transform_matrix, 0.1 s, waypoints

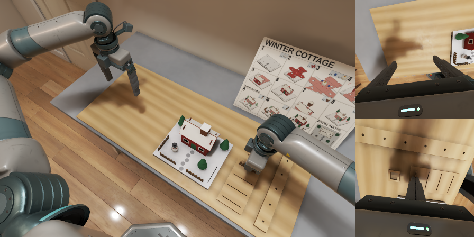R 560 -37 39, 0 0 -100, -99 -16 0, 1. L 457 487 178, 0 0 -100, 15 -99 0, 128. Base. Camera 212 -34 759, 39 38 -84, 67 -74 -2
right matrix: 0.158 -0.988 0.001 0.560 -0.988 -0.158 -0.002 -0.037 0.002 -0.001 -1.000 0.039; gripper: 0.001
left matrix: 0.989 0.147 0.003 0.457 0.147 -0.989 -0.001 0.487 0.003 0.002 -1.000 0.178; gripper: 0.128
base: 0.000 0.000 0.000

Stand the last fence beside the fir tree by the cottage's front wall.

right matrix: 0.159 -0.987 0.002 0.556 -0.987 -0.159 -0.001 -0.035 0.001 -0.002 -1.000 0.066; gripper: 0.000
left matrix: 0.988 0.153 -0.004 0.457 0.153 -0.988 -0.002 0.487 -0.004 0.002 -1.000 0.178
